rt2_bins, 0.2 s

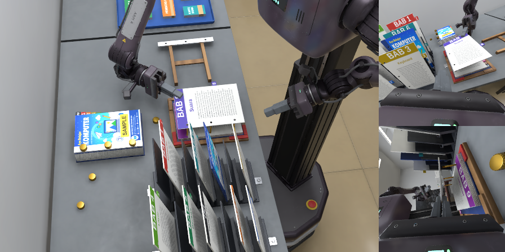R 328 -203 94, -38 92 -7, -5 -10 -99, 3. L 183 55 173, 75 -43 -51, -63 -69 -36, 0. Base. Camera 852 582 1252, -34 -47 -82, -81 58 0

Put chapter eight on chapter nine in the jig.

0 128 128 127 128 128 128 255 128 128 128 128 128 128 255 128 128 128
